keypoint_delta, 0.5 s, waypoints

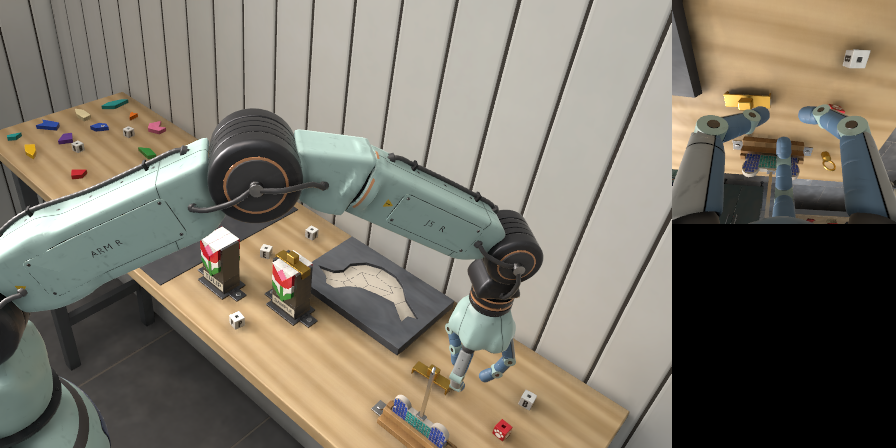R 264 749 622, 0 100 0, 42 0 -91, 37, tips 0 -27 147, 23 14 146, -23 13 147. Base. Camera 820, 5 61 79, 100 -8 0

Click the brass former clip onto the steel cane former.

R490489506498500505500500496t500499501i501499500m500500500 B500500500
